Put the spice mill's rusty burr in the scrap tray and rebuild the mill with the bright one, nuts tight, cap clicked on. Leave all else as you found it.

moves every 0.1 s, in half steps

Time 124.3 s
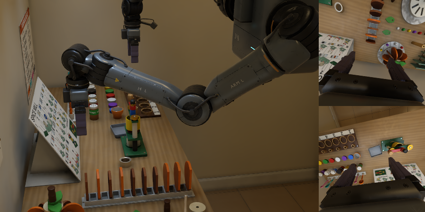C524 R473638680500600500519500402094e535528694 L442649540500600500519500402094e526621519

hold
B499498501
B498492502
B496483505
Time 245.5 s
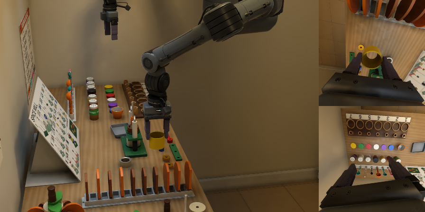C524 R441638769500600500542500409094e498528798 L500688592500600500402500481057e546573556

L500600500
L500594500
L500574500e495556519
L500552500e504548512
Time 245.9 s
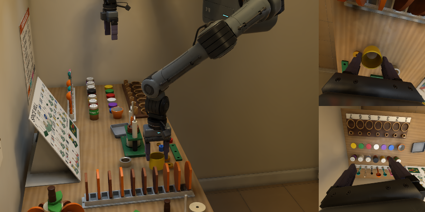C524 R441638770500600500542500409094e497528798 L500708592500600500402500481057e544587561

L500530500e503532508
L500516500500500500515
hold
L500502500
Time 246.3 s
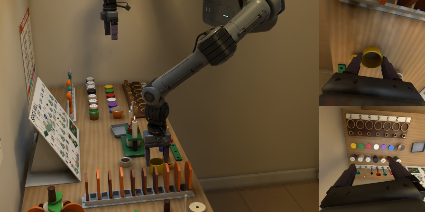C524 R441638769500600500542500409094e498528798 L500713592500600500402500481057e544591562

hold
L500500500
hold
hold
hold
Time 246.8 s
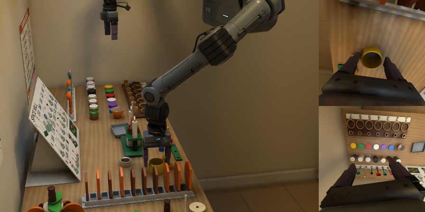C524 R441638770500600500542500409094e498528798 L500713592500600500402500481072e544591562

L500484500
L500468500498502501500
L499456496494512499500
L500448497489524499500
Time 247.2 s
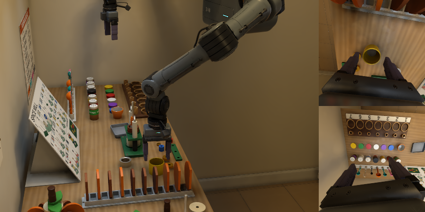C524 R441638769500600500542500409094e498528798 L500705591500600497401499488072e545587561

L499442498486530498500
L499440498483532498500
L500440503484532499500
L499440508486532501500e482452506
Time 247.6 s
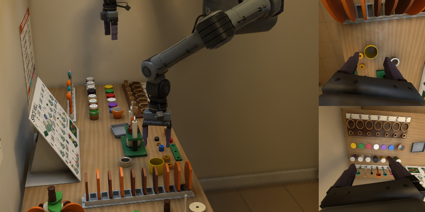C524 R441638770500600500542500409094e498528798 L499693591498599487400499509072e542578560

L497442512484532502500
L496444521484532502480
L495450532485532504500
L491454537485532504500
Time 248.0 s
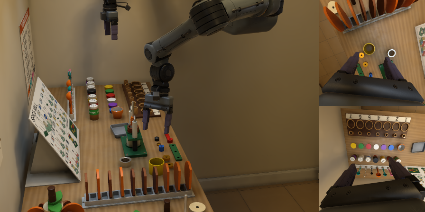C524 R441638769500600500542500409094e498528798 L499681596491597477406499534072e537569563

L492462545486532505500
L492470552486532505500
L491478557486532508500
L488484560487532510500
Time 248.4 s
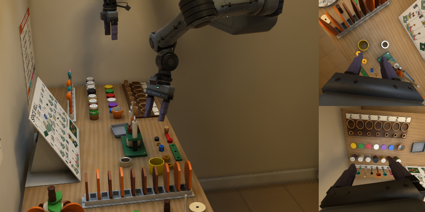C524 R441638770500600500542500409094e498528798 L496673609477593470419499559052e529566572

L490490559489532509500e458494553
L491494560489532509500
L489498561489534511500
L489500564489534511500
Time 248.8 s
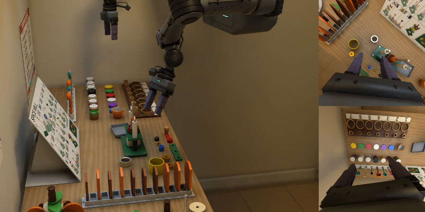C524 R441638770500600500542500409094e498528798 L494672621464588469434500575052e521566584

L488502563491532512500
L485506562493532513500
L486518557493532513500
L484530551493532513500
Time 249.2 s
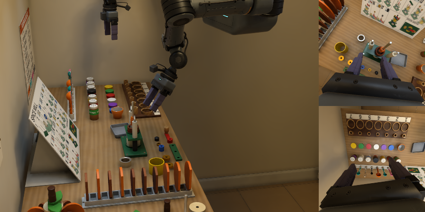C524 R441638770500600500542500409094e498528798 L491675636447581476458500591052e516570596

L479540539495532514500
L480548526495532514500e507538492
L480546510497526512500e512532473
L483540501499518508500e510516477
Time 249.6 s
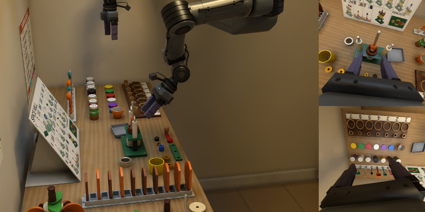C524 R441638770500600500542500409094e498528798 L486685641436575485478500598052e516577597

L485526497499510506500e506508485
L490514497e505506486
L496506498e502502493
L499502498e499498496
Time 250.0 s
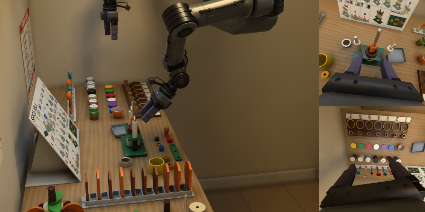C524 R441638769500600500542500409094e497528798 L485688640434574487481500598052e517579595

hold
hold
L490510497e504508492
L479520496e507516489
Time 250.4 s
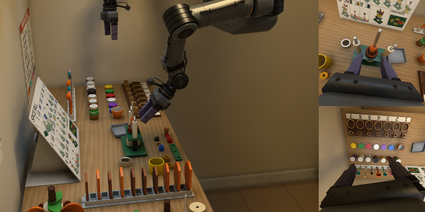C524 R441638770500600500542500409094e497528798 L483689640434574487481500598052e518580594

L471530495e509524485
L465538494e513532485
L469536493e512528486
L478526494e510522490
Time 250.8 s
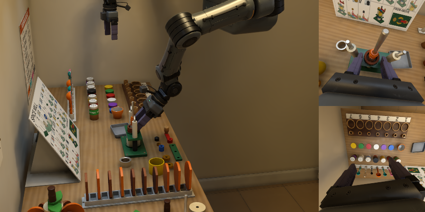C524 R441638770500600500542500409094e497528798 L476697638434574487481500598052e520586591

L485518497e508518491
L492512499e507514492
L494504499e504506495
hold
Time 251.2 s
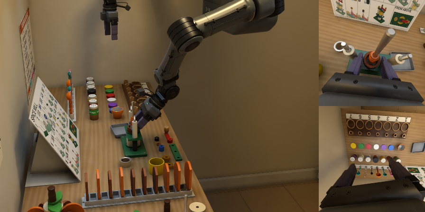C524 R441638769500600500542500409094e498528798 L474699638434574487481500598052e522589590

hold
L500500500500500500460
L500500500500500500460
L500500500500500500460
hold
L500500500500500500460
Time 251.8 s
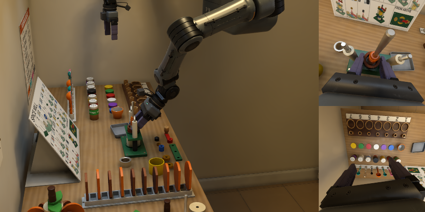C524 R441638770500600500542500409094e498528798 L474699638434574487481500598045e522589590

L500500500500500500490
L500500500500500500490
L500500500500500500490
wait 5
L500484500e509500483
L500466500e517500466
L500446500e517492464
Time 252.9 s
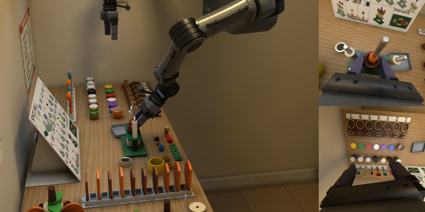C524 R441638770500600500542500409094e498528798 L474695638434574487481500598045e524589586

L500430500
L499422498
L499422498
L498424501
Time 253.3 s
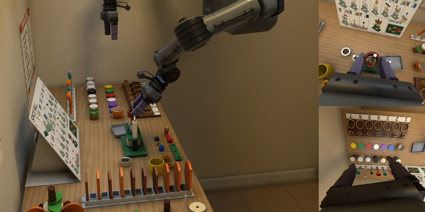C524 R441638769500600500542500409094e498528798 L475679638434574487481500598045e527586579

L498424501e506486488
L498424501e498480494
L497426502e488468504
L492442516e477470523
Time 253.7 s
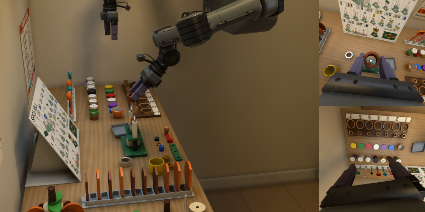C524 R441638769500600500542500409094e497528798 L474662638434574488481500598045e527581577

L483460534e468478540
L473484559e455482566
L463504579e446476593
L458524589e453494600
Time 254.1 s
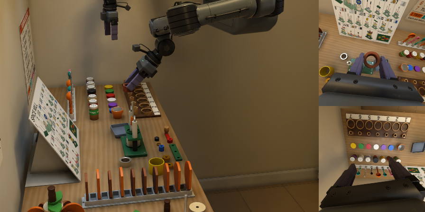C524 R441638769500600500542500409094e498528798 L469658650434574487481500598045e518576591

L461542586e469522590
L468564576e485550572
L472580562e495558559
L480594543
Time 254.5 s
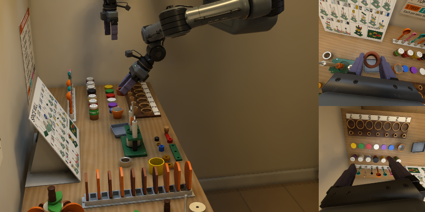C524 R441638770500600500542500409094e497528798 L461668666434574487480500598045e514585609

L487600528
L492604516e517564525
L496606508e527578509
L500596500e530572502
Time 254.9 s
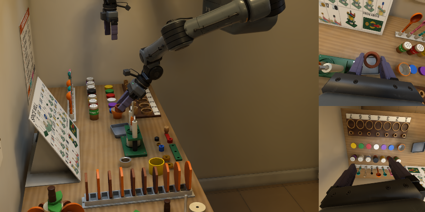C524 R441638770500600500542500409094e497528798 L458690672434574487480500598045e517599616

L503576498e527558502
L502550496e520538500
L502526496e513522497
L502510496
